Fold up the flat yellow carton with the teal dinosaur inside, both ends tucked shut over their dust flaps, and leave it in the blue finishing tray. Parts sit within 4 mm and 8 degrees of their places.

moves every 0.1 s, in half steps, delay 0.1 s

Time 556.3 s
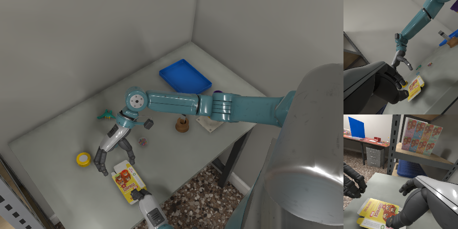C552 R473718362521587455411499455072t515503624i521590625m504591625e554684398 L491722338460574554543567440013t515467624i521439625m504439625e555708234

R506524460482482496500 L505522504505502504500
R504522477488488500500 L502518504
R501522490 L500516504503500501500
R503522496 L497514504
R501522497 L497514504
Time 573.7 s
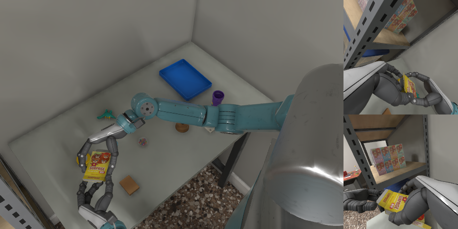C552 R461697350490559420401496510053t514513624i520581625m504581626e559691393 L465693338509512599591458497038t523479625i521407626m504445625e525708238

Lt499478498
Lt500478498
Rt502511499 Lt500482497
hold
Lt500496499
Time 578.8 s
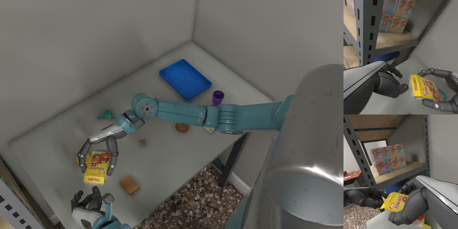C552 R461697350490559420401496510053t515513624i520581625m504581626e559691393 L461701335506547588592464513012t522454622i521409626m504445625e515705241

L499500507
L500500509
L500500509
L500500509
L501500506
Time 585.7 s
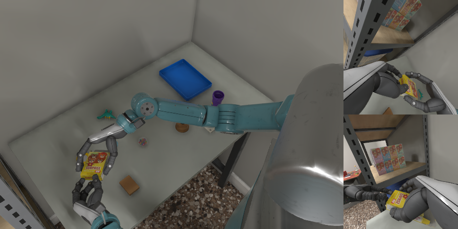C552 R461697350490559420401496510055t518523624i522597625m503588628e559691393 L462692340510519598587450501012t523454622i521409625m505445625e519707243

Li500501501m498498502
Li500501501m497498502
L500498491m499499501
L498492471501498502500i500499500m501500499
L498492462500502504500t498507501i500497499m502496499
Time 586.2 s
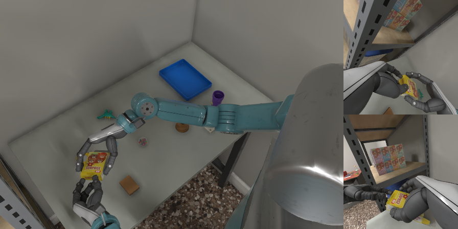C552 R461697350490559420401496510055t517523624i522597625m503588628e559691393 L462692338510518598587450501012t523454622i521410626m503443626e519707242

L503502473493508513500t496521502i500491499m501485499
R504506500503504501500 L508512489487514518500t494528502i500489500m500483500
R514520501507510501500 L511518503485518522500t495529501i500491499m500481500
R528534501512514500500 L510520510485520522500t496525500i500493498m499480500
R539544501514518501500 L511524512484520520500t498517500i500496499m499483500
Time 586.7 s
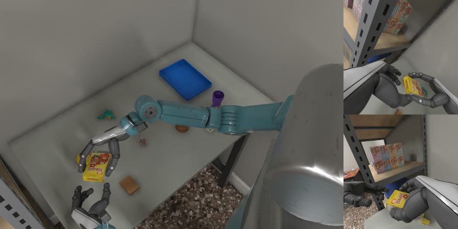C552 R463699350486561422401495515055t517523624i522597625m503588628e561692393 L464694334516529594593463495058t517484625i521398625m505423625e517705234

R546552500516522500500 L511522512484518520500
R549556498519524501500 L513522511483518523500
R547556499519524501500 L513522511483520523500
R546552500517522502500 L511522512482520521500e471486493
R538546499514520501500 L512522514484518520500e473488497
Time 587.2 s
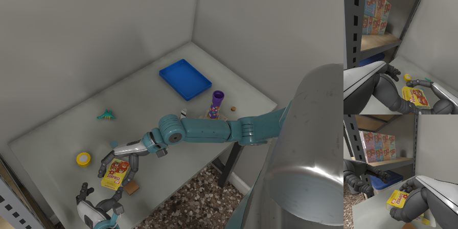C552 R474714351470572438406491534055t517523624i522597625m503588628e578701389 L467701337525547585597481482080t516497624i521394624m504409625e511702231

R530540500512516500500 L512522514484518520500
R521532500509510500500 L514522513484518520500
R512526500505506502500 L514522513482520521500i500502501
R504524500503502501500 L512522514483520523500i500503501
R500524500 L512522514484518520500i500504501
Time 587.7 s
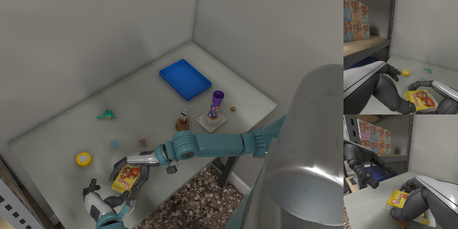C552 R480723351463577447411486543055t517523624i522597625m503588628e589706381 L471708340527565571594496467080t516497624i521395625m504409625e505699232

R500522500 L511518512486516517500i500503500
R500522500 L509514509490512515500i500501500
R500518500 L507510505492508511500i500497499
Li500500499
Li500502498
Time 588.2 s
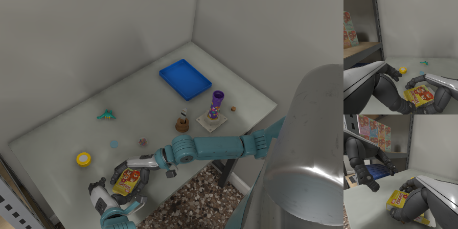C552 R480729351464577448411487543055t517523624i522597625m503588628e591706380 L473712342525575561590505457076t516497624i521403627m504409625e502698234

R500500500
Li500500498
Rt499514496i500499500m501483497 Li500503499
Rt500506499m501493499 Li500503500
Rt500499500i500501500m500501500
Ri500502500
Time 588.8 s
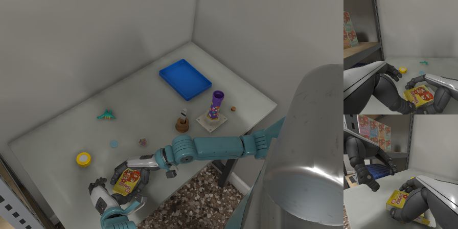C552 R480729351464577448411487543055t517522623i522596625m503588628e591706380 L473712342525575561590504457073t516497624i521409625m504409625e502698234

Rt500499500i500503500m500502500
Rt500498500i500503500m500502500
Rt500495500i500505500m500504500
Rt499485501i499505500m500506499
Rt498484501i499501500m501504498
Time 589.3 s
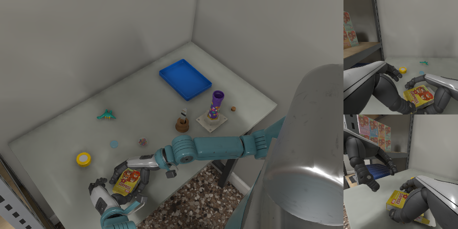C552 R480729351464577448411487543063t517519624i523601625m503592628e591706380 L473712342525575561590504457073t516497624i521409625m504409625e502698234

Rt498487500i499498500m501500498
R500498500i499497500m501497499
R500480500i500498499m500497499
R500456500i500502499
R500436509504496500500i500499499
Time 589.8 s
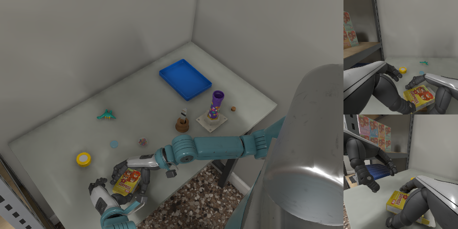C552 R480727351463577448411487543078t515502624i521598627m504593626e590706381 L473712342525575561590504457073t516497624i521409625m504409625e502698234

R501426522510490501500i500497499
R502438540514482501500i500494499
R503460551519476501500i500495500
R504472557523474501500
R504476557524472503500
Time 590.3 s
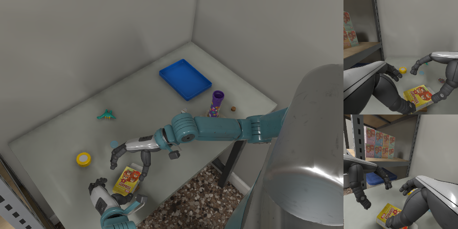C552 R481712359469582452406482530075t515502624i521593625m504592625e586700393 L473712342525575561590504457073t516497624i521409625m504409625e502698234

R504476557523472504500 L506508515
R504476557522472502500 L515516535
R502476558523474501500 L524522555
R501476556523474501500 L529526564
R503476555523472501500 L528526560
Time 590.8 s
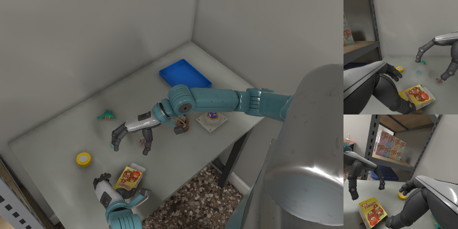C552 R482706375478591464403477501075t515502624i521591626m504592625e584686410 L476715349526575561590504457073t516497624i521409625m504409625e504700240

R506476556523472501500 L522520547
R506476556523474504500 L514512529
R503476555523474504500
R503476555523474501500
R504478553523474501500
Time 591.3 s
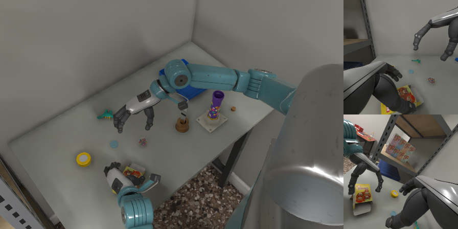C552 R484699390483596480407477472075t515502624i521591626m504592625e583675419 L481720359525575561590504457073t516497624i521409625m504409625e508703250

R504482545519478501500
R503484535514482501500
R502490520509490500500
hold
hold
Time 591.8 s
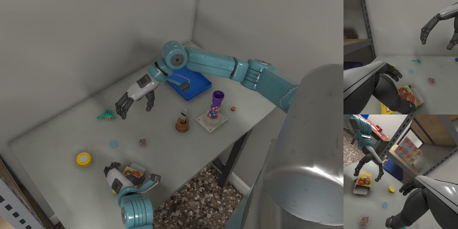C552 R484695401485598492414483452075t515502624i521591626m504592625e580670422 L481720359525575561590504457073t516497624i521409625m504409625e508703250

L500510500
L500522500
L502530499500498500500
L502532499
L500530500500498500500e507502496
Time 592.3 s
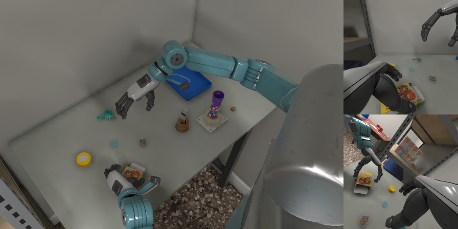C552 R484695401485599492414483452075t515502624i521591626m504592625e580669422 L481723359525575561590504457073t516497624i521409625m504409625e509703249

L500524500500498500500e503500496
L500514500
hold
hold
hold
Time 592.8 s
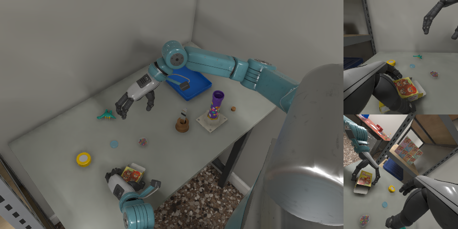C552 R485695401485599492414483453075t515502624i521591626m504592625e580669422 L481729359524575561591504458073t516497624i521409625m504409625e510704249

Lt500495500i500506500m500506500
Lt500489500i500511500m500511500
Lt500489500i500512500m500512500
Lt499489500i500510500m500510500
Lt500502500i500499500m500505500
Lt500497500i500502500m500500499
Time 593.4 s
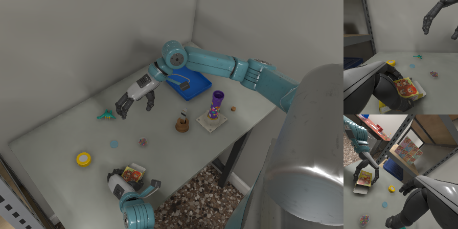C552 R485695401485599492414483453075t515502624i521591626m504592625e580669422 L481729359524575561591504458054t515489625i521420626m504421626e510704249

Lt500490499i500505499m500501499
Lt500485498i500509499m500502499
Li500508499m500504499
Lt501486498i500509499m500506499
Lt501487499
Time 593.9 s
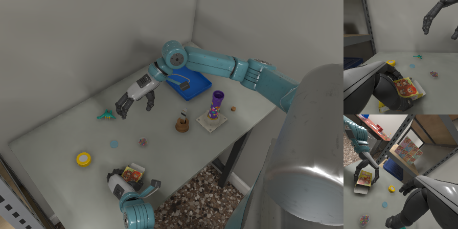C552 R485695401485599492414483453075t515502624i521591626m504592625e580669422 L481729359524575561591504458053t515488624i521420625m504420625e510704249

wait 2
Ri500501500m500499500
Rt500496500i499505500m500488499
Rt500491500i497509499m500468484
Rt500488499i495512498m502456461
Rt500490499i495509498m502467455
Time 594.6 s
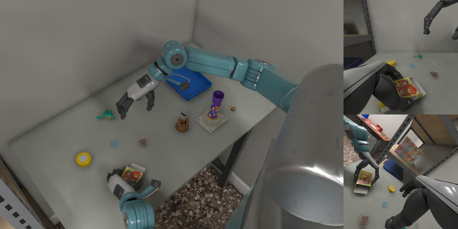C552 R485695401485599492414483453074t515498624i520596626m504577622e580669422 L481729359524575561591504458053t515488624i521421625m504420625e510704249

Rt500494499i497505499m502485471
hold
Rm500499494
hold
R508496502503494501500t500505501i500495501 L500488500
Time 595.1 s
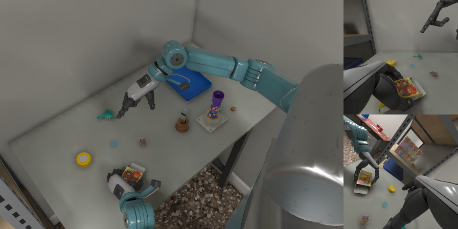C552 R485695401485599492414483453072t515488623i515606624m506544578e580669422 L481729359524575561591504458053t515488624i521421625m504420625e510704249

R523490505508484502500t500511502i500489502 L500468500
R540482510514476504500t500512501i500489501 L497448504
R555476513516468505500t500511499i500487495 L495434512500502500500
R562472514518462504500t500510494i500489490 L490430524500506500500
R568470515521458505500t500511488i500488484 L486432533500508500500
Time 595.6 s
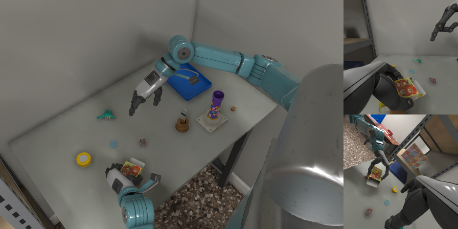C552 R492691403483599498423486437052t515501624i515591625m506544575e585666424 L481719360525575561591504458053t515488624i521421625m504420625e508702251

R568472515521458505500t501512487i500495493 L484436536499508498500
R565472514520460503500t500507498i500495499m500500498 L483436539499508498500
R555476513517466502500t499500497i500499497m501500500 L484442536500508500500e457462538
R544480510513474502500t499501497i500498499m501500500 L487452530502506499500e454460525
R529488507507482501500t500509494i501493498m500500498 L492468518500504500500e464468513
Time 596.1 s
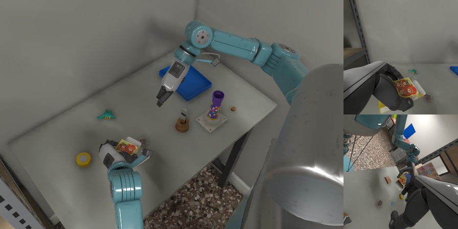C552 R509684408477597509451497413032t516514615i515579613m506544573e596658428 L477701370530575559587504451053t515488624i521421625m504420625e497694262

R513494502t500500497i500500497m499500500 L496486509e482484505
Rt500500501i500499499 L499498503
Rt501505500i501495498m500500499
Rt500498501i500501500m500500501
Rt500504499i500496498m500500499 B501498504
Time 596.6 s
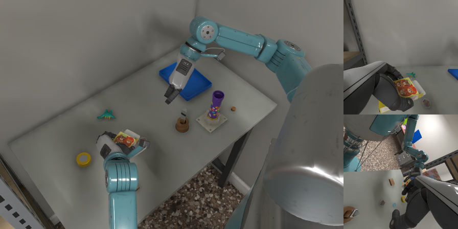C552 R513682408476597511458500409027t515518611i516575610m506544573e598656428 L476697372531575558586504450053t515488624i521421625m504420625e492690264

Rt500496497i499505499m500500501 B504492517
Ri500504499m500500501 B509484534
B513476549
R499502503500500500500 B516472559
B517471563
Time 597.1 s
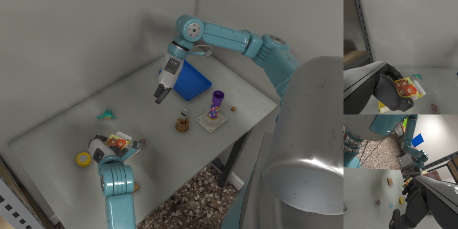C552 R502682409476597508467500406029t516516607i516578608m506544574e585656436 L468697369525575561591504458053t515488624i521421625m504420625e495690263

B516472560
B514476551
R500500500 B510483538
B505491521
hold
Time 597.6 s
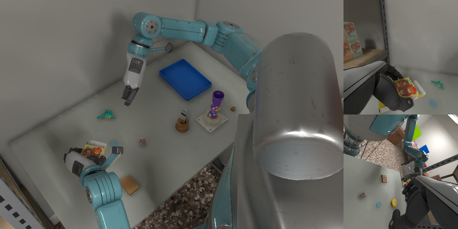C552 R478682406474597503487500401030t516516607i516578608m506544574e554656450 L453697360512575565597504478053t515488624i521421625m504420625e501690262

hold
hold
hold
Lt502486498
hold
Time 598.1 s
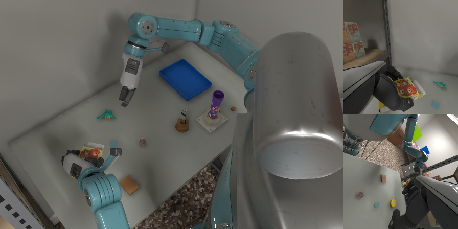C552 R477682405474597503488500401030t516516607i516578608m506544574e552656450 L453697359511575565598504479053t515488624i521421625m504420625e502690262

hold
R485506517
R466514535
R451522552
R443526562
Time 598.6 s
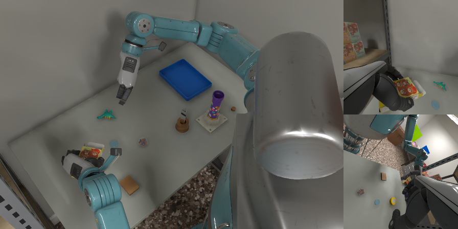C552 R474683409474597503488500401030t516516607i516578608m506544574e550657449 L453697359511575565598504479053t517488624i521420625m504421625e502690262

R437530565
R439538563502502500500 Lt500486499m501505499
R451558552
R464578537
R481590520
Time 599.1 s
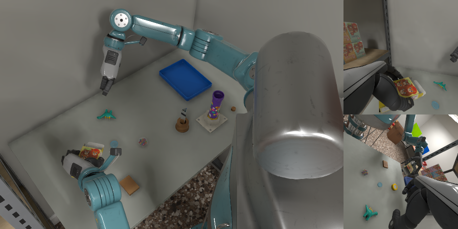C552 R458693425475597503488500401030t516516607i516578608m506544574e538661443 L453697359511575565598504479053t516488624i521420625m504421625e502690262

R493590507
R500574502
R500556500
R500532500
hold
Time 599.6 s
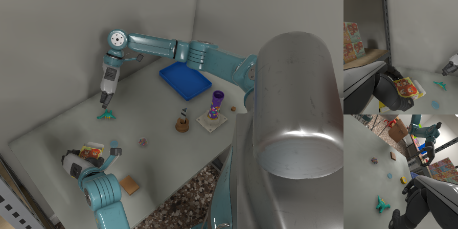C552 R456714427475597503488500401030t516516607i516578608m506544574e537668439 L453697359511575565598504479053t516488624i521420625m505421625e502690262

hold
hold
hold
R498520498
R493542497
R491556496500498500500
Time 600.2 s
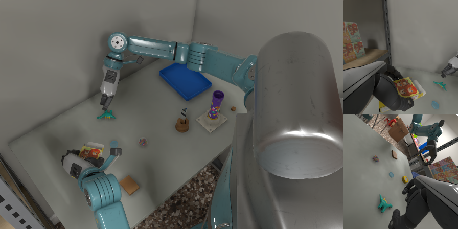C552 R456717428474597504487500401030t516516607i516578608m506544574e537669439 L453697359511575565598504479053t516488624i521420625m505421625e502690262

R491558498
R495548497500498500500
R498534498
R498522500
R498520500
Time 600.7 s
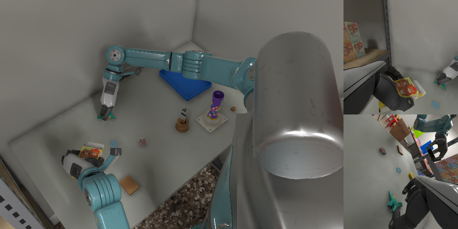C552 R454730427475597503489500401030t516516607i516578608m506544574e533673434 L453697359511575565598504479053t516488624i521420625m505421625e502690262

R498520500
R500518500
R500518500
R500518500
hold
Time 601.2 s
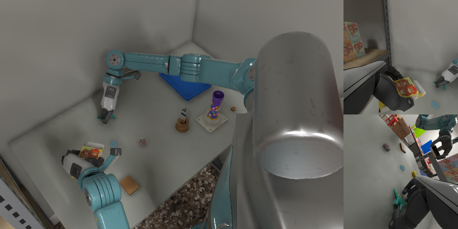C552 R454735427475597503489500401030t516516607i516578608m506544574e531674432 L453697359511575565598504479053t516488624i521420625m505421625e502690262

R500504500
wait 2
Rt500504499i500495500
Rt501510499i501489500
Rt502512499i501488500
Rt501510500i501489501 Lt499486498
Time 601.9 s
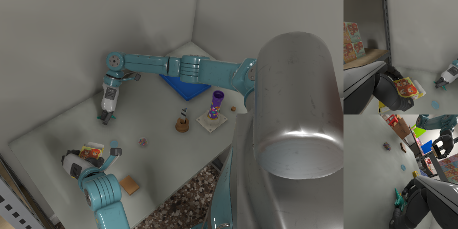C552 R454736426474597503489500401024t516520607i516574607m506544574e531675431 L453697359511575565598504479053t516488624i521420625m505421625e502690262

Rt500498500i500499500
R501506504t499499499i500497498m500500497
hold
Rt500503499i501496499m500500497
Rm500500497
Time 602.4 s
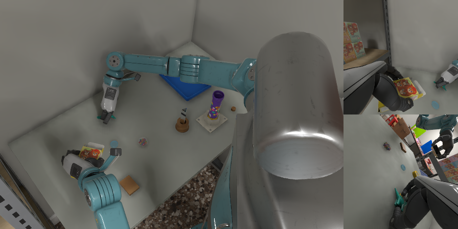C552 R454736426474597503489500401021t516521606i517571607m506544572e531675431 L453697359511575565598504479053t515488624i521421625m505420625e502690262

Rm500500497
Rm500500497
R502502502m500500497
R502496502
R500490502m500500497 Lt501486499
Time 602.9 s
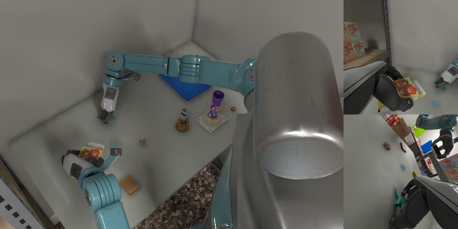C552 R454736427474597503489500401021t516522606i517571607m506544568e531675431 L453697359511575565598504479053t515488624i521421625m505420625e502690262

R500484500
R500478500
R500474500
R500466500e507484517
R500456500
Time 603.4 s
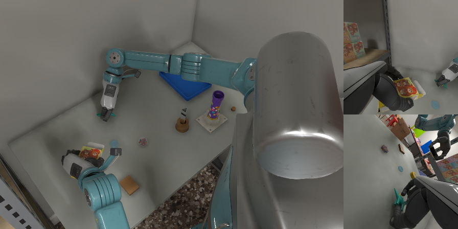C552 R454732427475597503489500401020t516522607i517571608m506544565e532674433 L453697359511575565598504479053t515488624i521421625m505420625e502690262

R500462500
R500482500
R500496500
hold
hold
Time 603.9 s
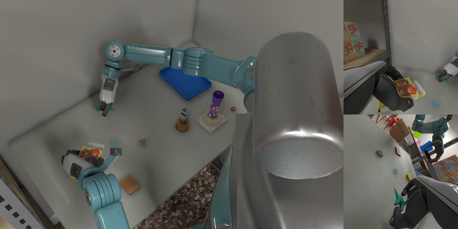C552 R454725427475597503489500401020t516522607i517571608m506544565e534671436 L453697359511575565598504479053t515488624i521421625m505420625e502690262

R500474500 L500500498t502486499m500506499
R500448500 L499498494
R500424500 L498498492
R500410500 L498498492
R500404500 L498498492
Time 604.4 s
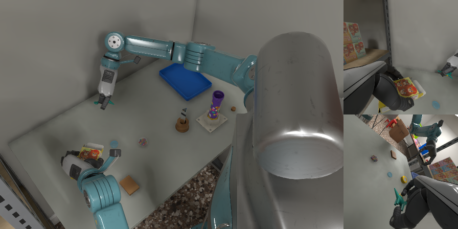C552 R454712427474597503489500401020t517522607i517571608m506544565e534668438 L452697358511575565598504479053t517488624i521421625m504421625e502690261

R497404496498502500500 L498498492
R493406487498512498500 L498498492
R489414474497524496500 L498498490
R483442463497536496500 L498498490
R479470453497544496500 L498498490
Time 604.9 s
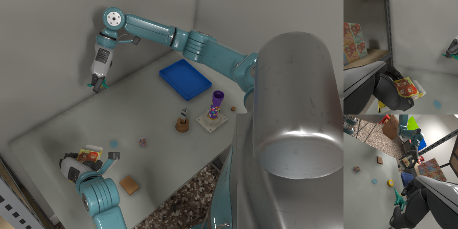C552 R452688423476597505477499403020t517522607i517571608m506544565e533660441 L452696356511575565598504479053t517488624i521421625m504421625e502690259

R478490449497548496500 L498498492
R478498449495548497500e500504498 L498498492
R478500449495548495500 L499498494
R476498450495548497500 L499498494
R476500448495548497500 L497498494
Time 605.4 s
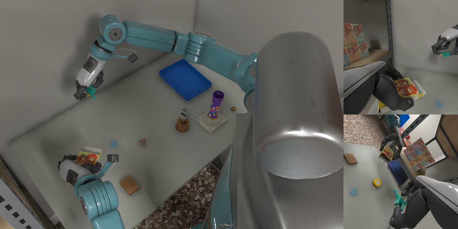C552 R447686410484598512437499422020t517522606i517571608m506544565e533661441 L452696354511575565598504479053t517488624i521421625m504421625e502690257

R478500449495548497500 L497498494
R478500449495548497500
R478500451495546497500 L500500498
R482500459497538496500
R486500470497530496500
